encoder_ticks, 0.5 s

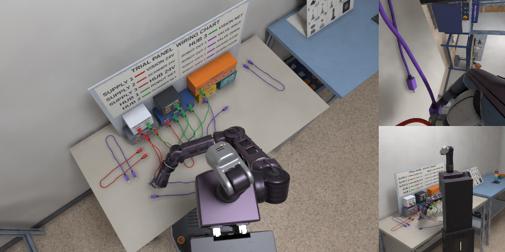R joints 51 -5 -103 88 -81 41 58, 185 267 88, 1 73 -68, -100 1 0, 3, tips 12 28 105, 13 49 106, 6 38 53, -8 34 48, -18 34 44. Torso joints 802. Base. Camera -53 111 1322, 38 -3 -92, -9 -100 -1
2629,1996,876,3049,1126,2510,2706,3,12,28,105,13,49,106,6,38,53,-8,34,48,-18,34,44,802,0,0,2048

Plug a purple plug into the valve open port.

2697,2107,982,3211,1125,2605,2795,0,14,41,101,15,35,101,5,38,53,-8,34,48,-18,34,44,802,0,0,2048
